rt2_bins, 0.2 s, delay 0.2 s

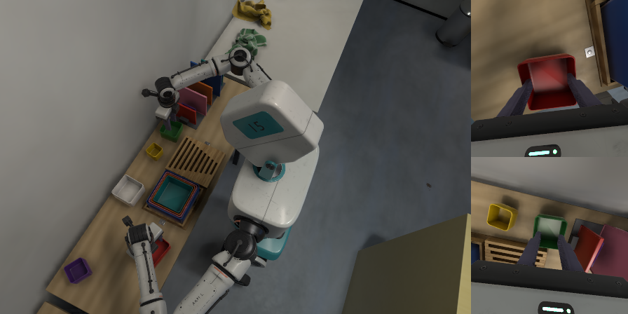R 537 -181 951, 0 0 -100, 5 -100 0, 39. L 355 325 906, 0 0 -100, -23 -97 0, 82. Base. Camera 94 427 2172, 9 -43 -90, -91 -39 10

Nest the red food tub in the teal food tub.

0 128 128 128 128 128 128 177 128 128 144 128 128 128 77 128 128 128
